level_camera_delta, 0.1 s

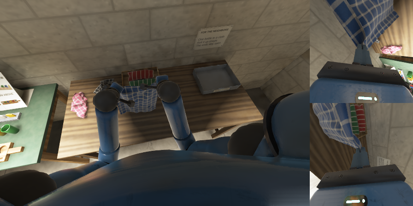R 22 512 400, -13 69 71, -13 -73 68, 3. L -194 513 360, -13 70 70, -61 50 -62, 2. Base. Camera 928, 0 88 48, 100 0 0

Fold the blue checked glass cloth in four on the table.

R501500500500500500501 L501500500500500500501 B499449500
